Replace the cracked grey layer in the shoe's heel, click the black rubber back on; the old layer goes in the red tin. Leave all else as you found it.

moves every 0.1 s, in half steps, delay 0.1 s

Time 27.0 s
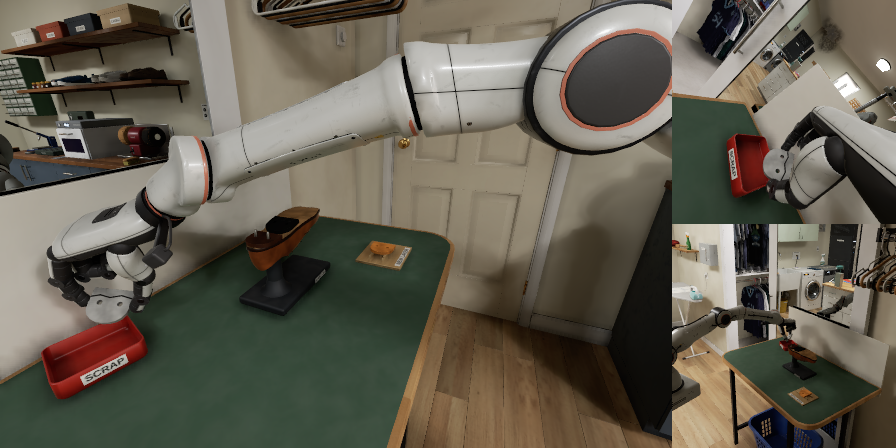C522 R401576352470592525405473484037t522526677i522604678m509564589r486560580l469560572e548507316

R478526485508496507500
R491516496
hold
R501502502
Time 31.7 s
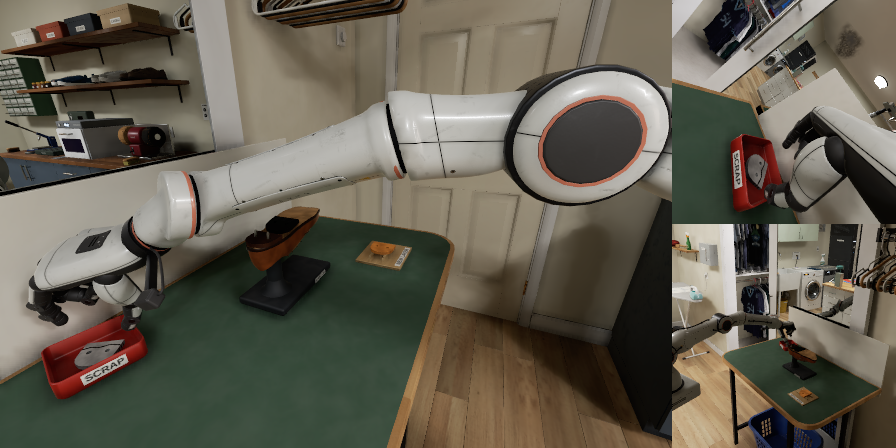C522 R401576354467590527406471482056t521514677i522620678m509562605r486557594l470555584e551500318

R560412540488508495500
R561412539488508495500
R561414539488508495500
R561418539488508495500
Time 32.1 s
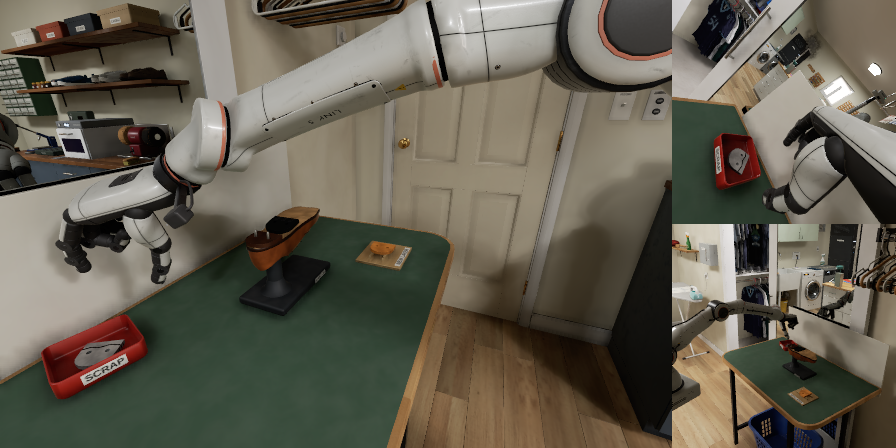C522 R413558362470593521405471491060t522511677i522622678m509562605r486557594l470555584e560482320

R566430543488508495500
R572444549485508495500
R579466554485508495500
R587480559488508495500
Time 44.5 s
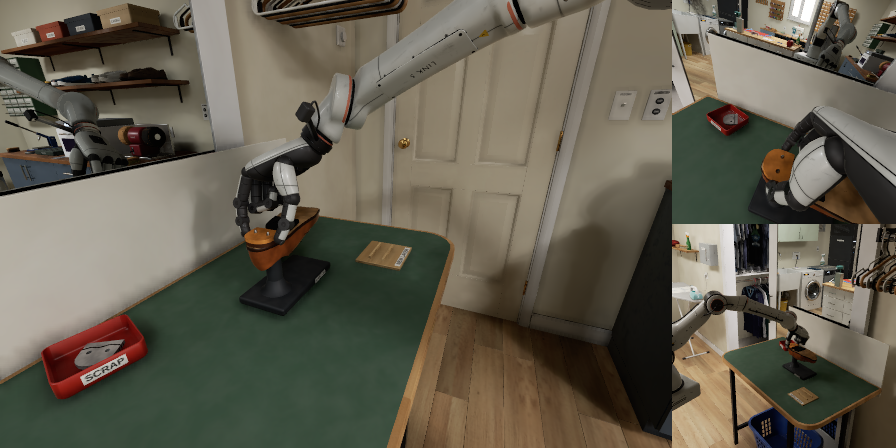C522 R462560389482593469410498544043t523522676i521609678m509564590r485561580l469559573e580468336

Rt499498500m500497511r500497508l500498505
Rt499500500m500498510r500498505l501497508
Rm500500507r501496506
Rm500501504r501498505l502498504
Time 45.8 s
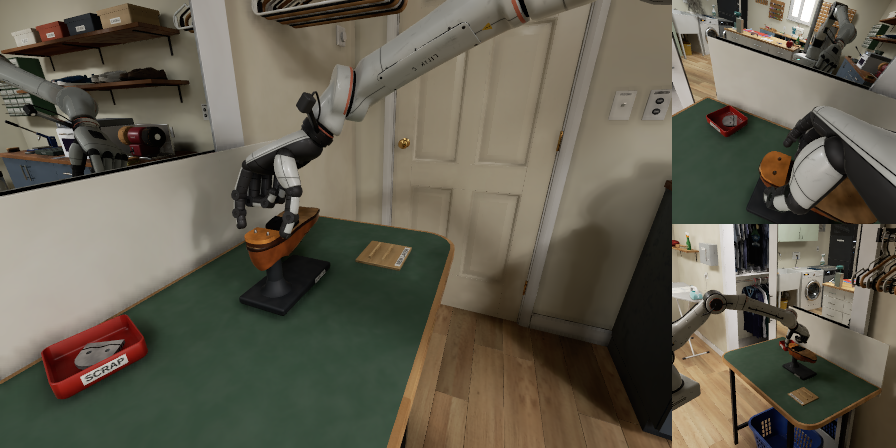C522 R463555392484594471410498544056t521513676i521620678m509562605r486557593l470556584e581467335

R527494542514500492500
R523498533512498493500
R516496521510498497500
R509496511
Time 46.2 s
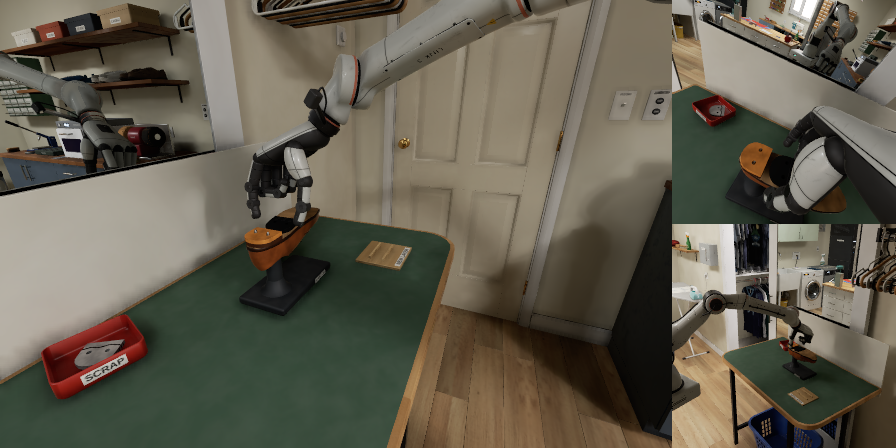C522 R468555400488597479410498543056t521513676i521620678m509562605r486557594l470556584e582467337

R505498504502500499500
hold
hold
hold
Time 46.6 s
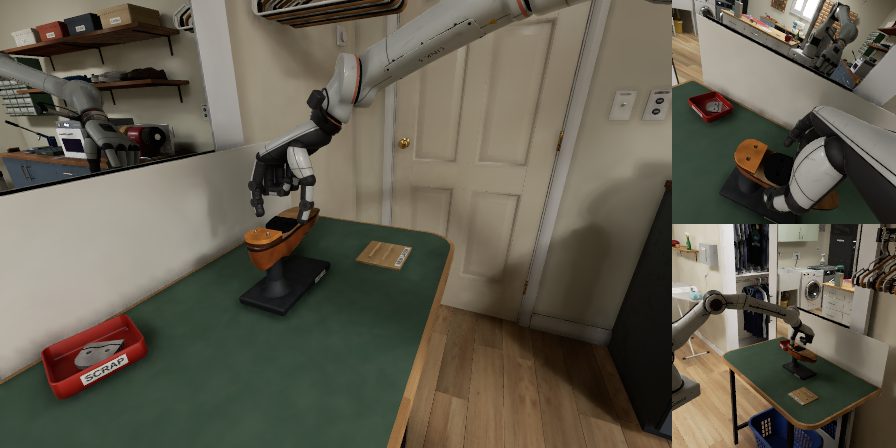C522 R469555402489598481410498543056t521513676i521620678m509562605r486557594l470556584e582467337

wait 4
R502508503t500504500i500498500
R500518509t500510500i501492500m500500498r500500498l500500499
R499520507t500504500i500498500m500499500r500500501l500499500
R501514502t501508500i501493500m500500498r500500498l500500498
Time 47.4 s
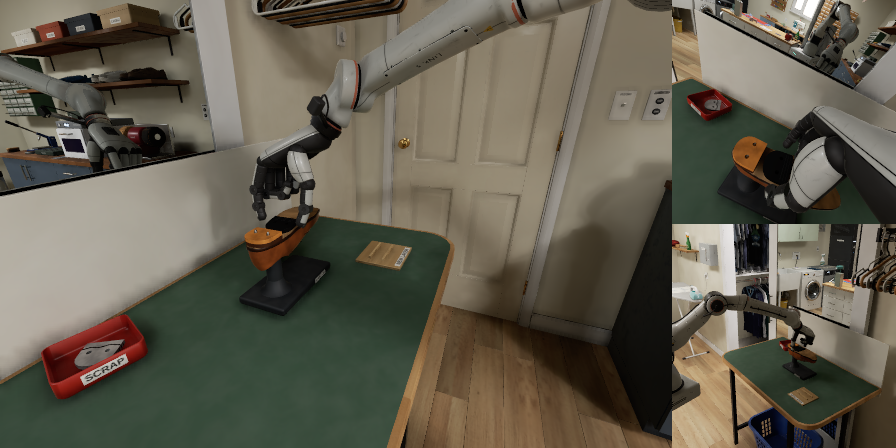C522 R469558403489598481410499543047t521520676i521614678m509562604r486557593l470556584e581469338

R502508499t500501500i500498500m500500501r500500501l500500501
R503504498t500506500i500492500
Rt500509500i500489500
R501498497t500511500i500488500l501500500
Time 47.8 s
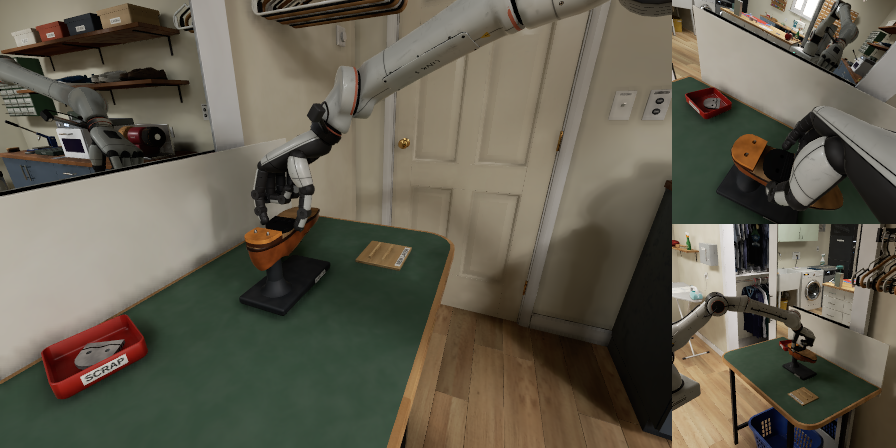C522 R469560403489598481410498543038t522525677i521607678m509562605r486557594l469556585e581469338

R501498497t500502500i500498500
Rt500505499i501496499m500500497r500500497l501500497
Rt500511498i501490498m500499495r500500496l500500496
Ri501489498r500500496
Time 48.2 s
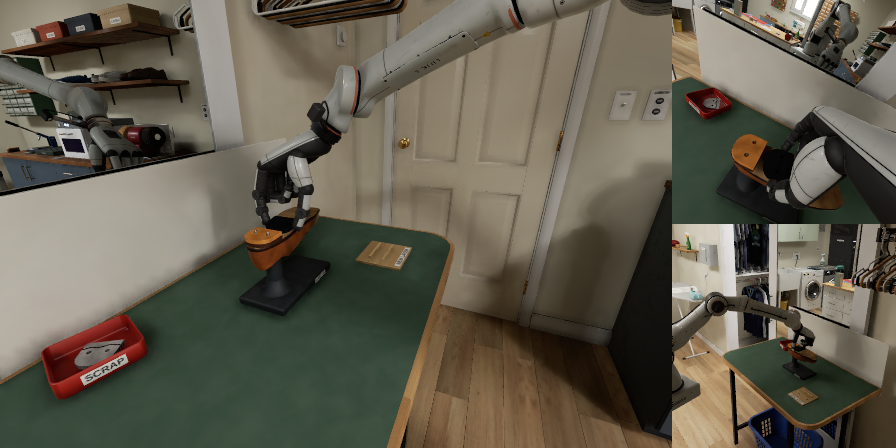C522 R469559403489598481410498543036t521527677i522605678m509562602r486557591l470556582e581469338

Rt501512498i501488498m500500495r500500496l501501497
Rt501513498m500500496r500501496l501501497
Rt501514498i501487498m500500496l501501497
Rt501515498i501486498m500501497r500501497l500501497
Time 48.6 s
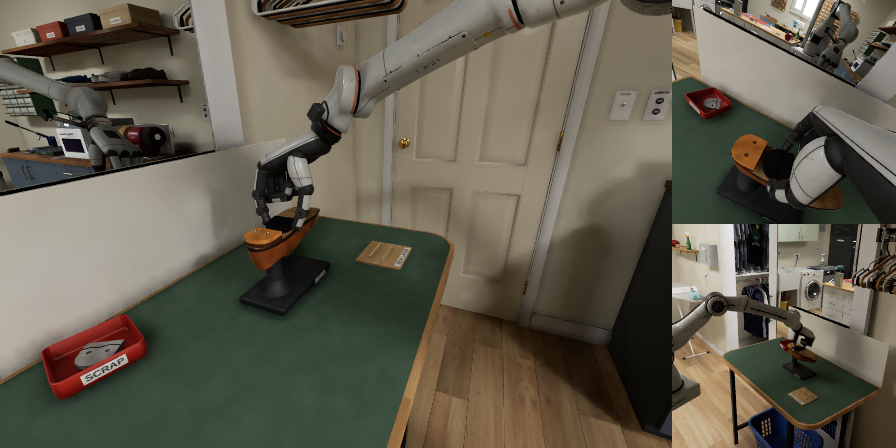C522 R469559403489598481410498543034t522528676i522605678m509561597r486557586l470557578e581469338

R502498499
R502496499t501517497i502484497m500501497r499501497l500501498
R502486499
R501470497t501518497i502482497m500501497r499501497l500501498
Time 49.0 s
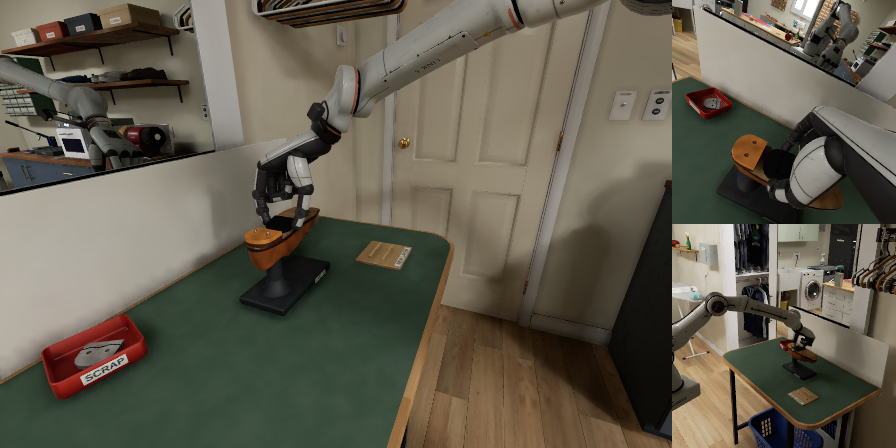C522 R469559403489598481410499543034t522528676i522604678m509563593r486558583l469558575e581469338

R497464486498500501500t501519497r500502498l500501498
R491474468493500504500
R486486455490500506500i502481496m500500498r500502498l500500499
R482496448486500508500
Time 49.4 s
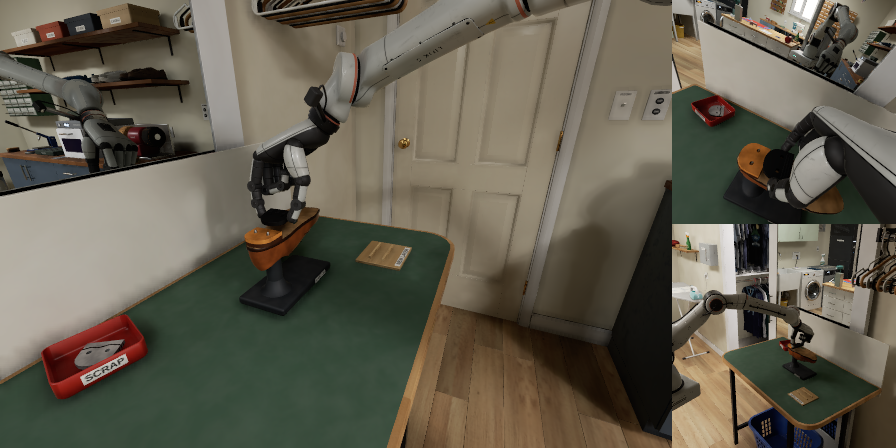C522 R467553398487596476410498544034t521529677i522604678m509564591r486560581l469559573e582467336

R482500453487500505500
R488500463490500503500
R493496476493500504500
R498496488
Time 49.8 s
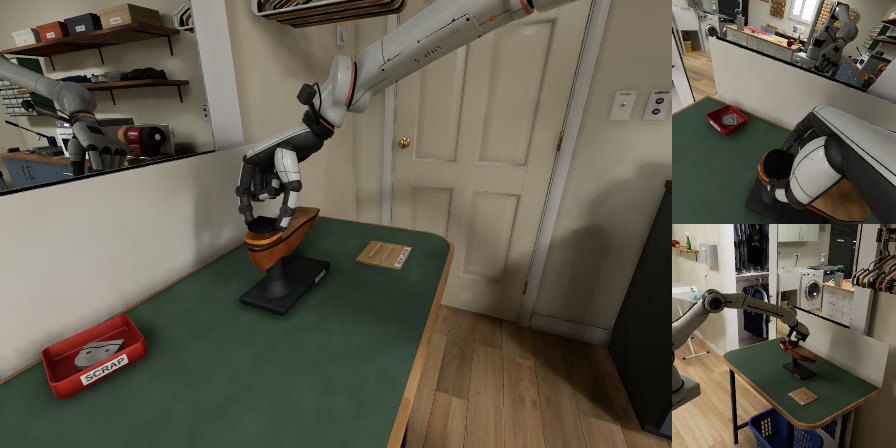C522 R463554389483594469410498544035t521528677i522604678m509563589r486561580l468559573e582466334

hold
R501498497
hold
hold
R502500499498500501500
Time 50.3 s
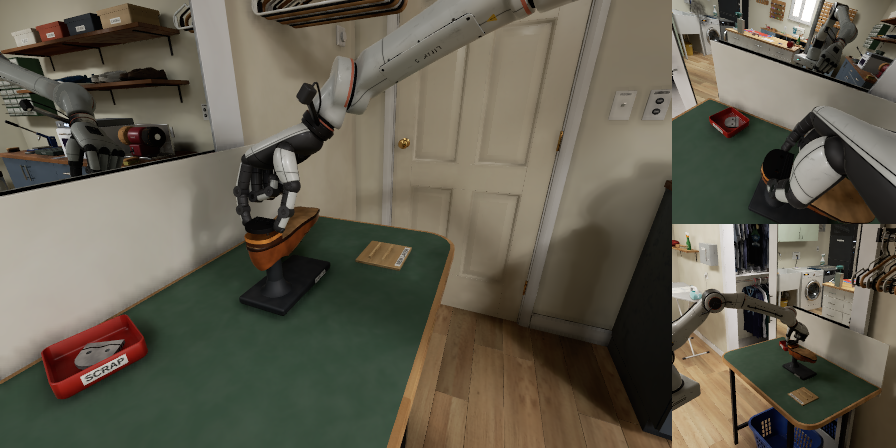C522 R463554389483594469410498544035t521527677i522604678m509563589r486561580l468559573e582466334

R502504499
R500506500
R498506501
R497508502
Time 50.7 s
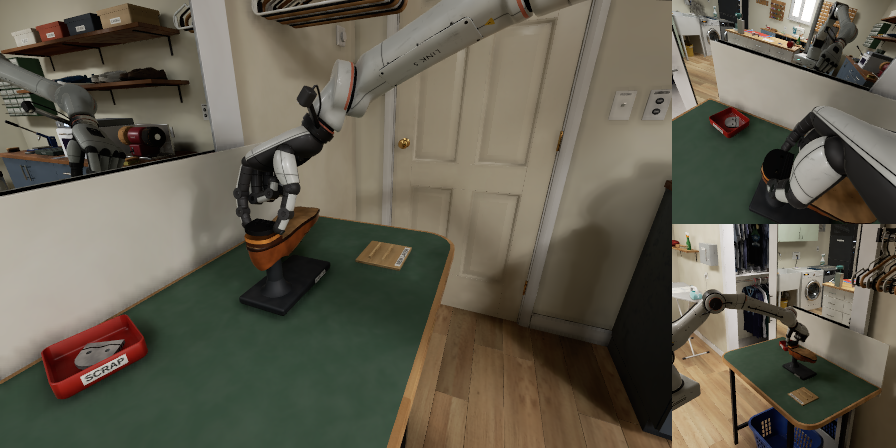C522 R462555389483593468410498544035t521527677i522604678m509563589r486561580l468559573e581467335

R498508501
R499506498
R501502497
Rt502521496m500501499l501501499
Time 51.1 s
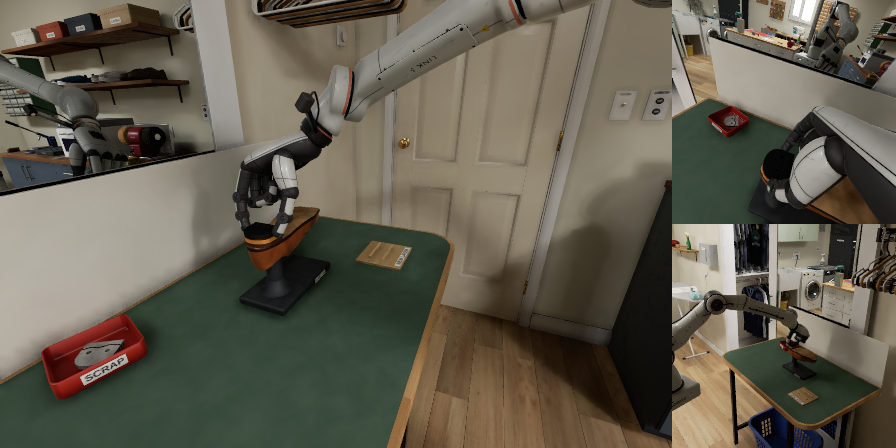C522 R462557389483593468410498544035t521527677i521604678m509563589r486561580l468559573e580468336

hold
R502500499
hold
Rt501516498i501486498
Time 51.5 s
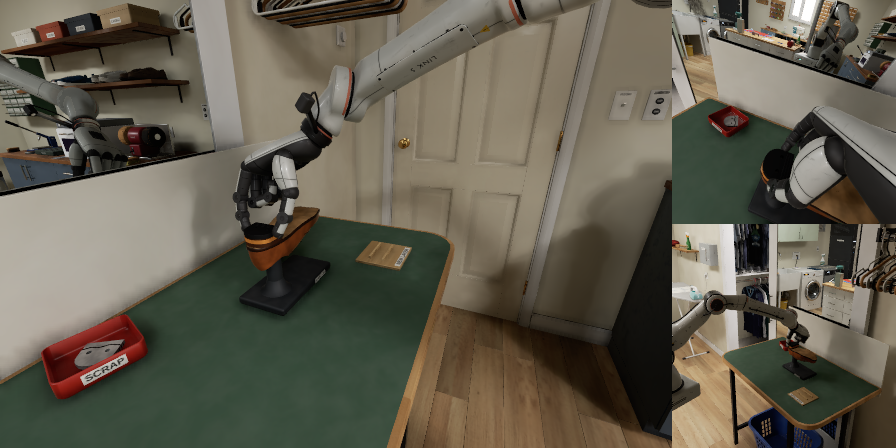C522 R462557389483593468410499544036t522527677i521604678m509564589r486561580l469560572e580468336

Rt500505499i500495499
Rt500499500i500501500
Rt500499500
Rt500498500i501501500
Ri500502500
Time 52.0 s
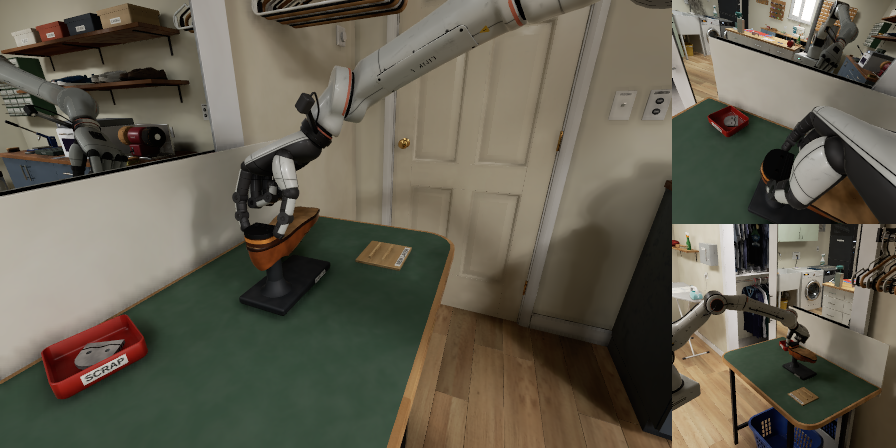C522 R462557389483593468410499544039t522525677i521606678m509564589r486561580l469560572e580468336

Rt500494500i500506500m500499503r500499502l500499502
Rt500495500m500499508r500500505
Rt499497500i500503500m500499508r500498505l500498505
Rm500500509r500495506l501497508
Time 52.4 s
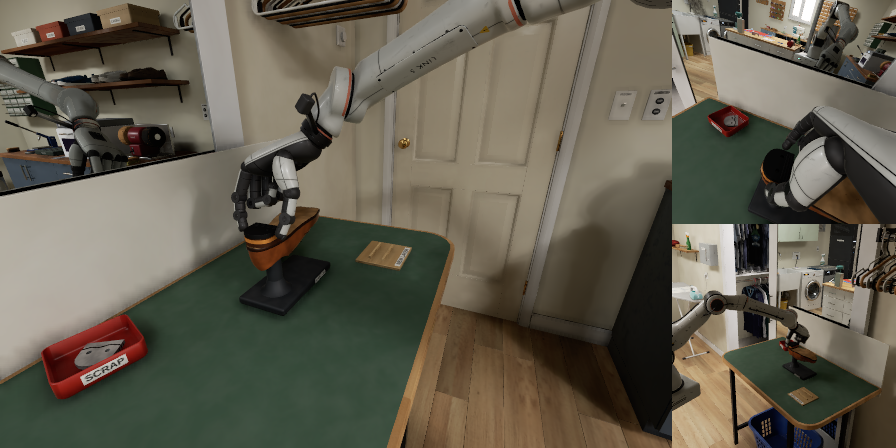C522 R462557389483593468410498544046t522520677i521612678m509563596r486560584l468558575e580468336

Rt500501500m500499508r500497506l501499505
R502486496m500499507r500498505l500501504
R504474495l501500502
R509468492503500498500r500500503l500500502
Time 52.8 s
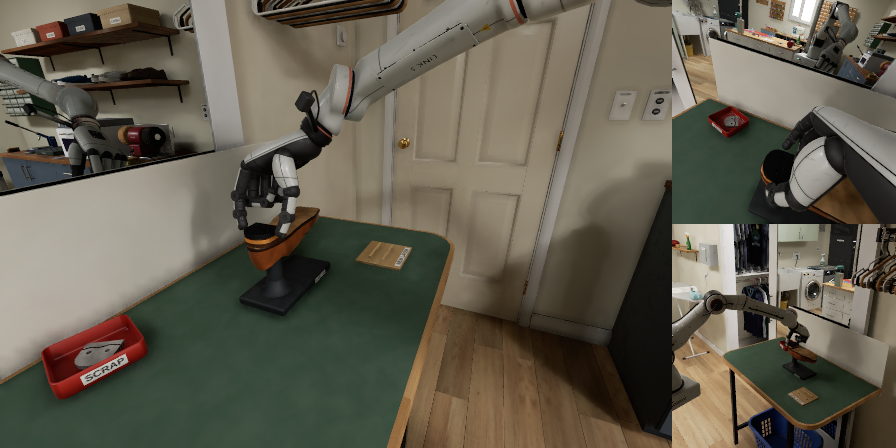C522 R462555389483593468410498544045t521521677i521612678m509562605r486556591l469557582e581467335

R520472486507500496500l501499501
R533480477510500497500r500501502l500499501
R542490473511500496500l501499501
R539500475510500494500r500501501l501499501
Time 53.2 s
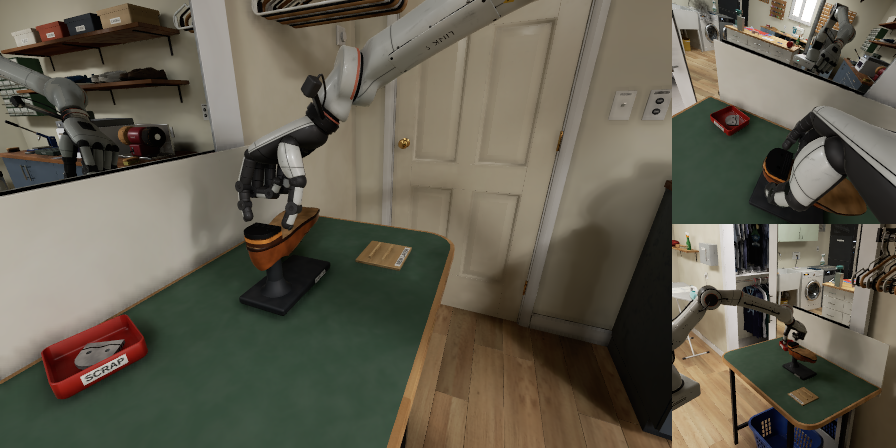C522 R468551386485595475410497544045t521521677i521612678m509562605r486557593l469556583e586459329

R527508482509498492500l501499501
R515516489506498494500
R505518497
R501522497500500500500
